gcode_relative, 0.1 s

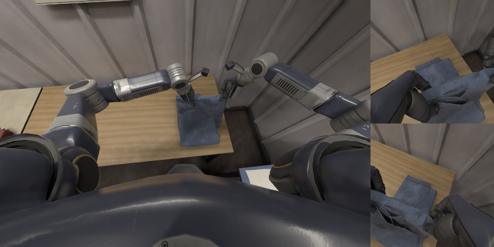R 482 -193 1139, -38 29 -88, 92 5 -39, 4, tips 19 34 126, 22 53 126, 4 53 127, -13 47 122, -28 49 110. L 463 -45 1123, -31 -36 -88, -91 -14 38, 11, tips 13 -28 124, 21 -54 127, 4 -54 127, -12 -47 122, -28 -88 109. Base. Head 0 66. Camera 95 -1 1672, 41 0 -91, 0 -100 0

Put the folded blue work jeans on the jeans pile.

T1 G91 G1 X3.9 Y0.5 Z-4.9 A0.0 B0.2 C0.0 S0.0
T2 G91 G1 X4.3 Y0.2 Z-4.3 A-0.2 B0.2 C0.0 S0.4
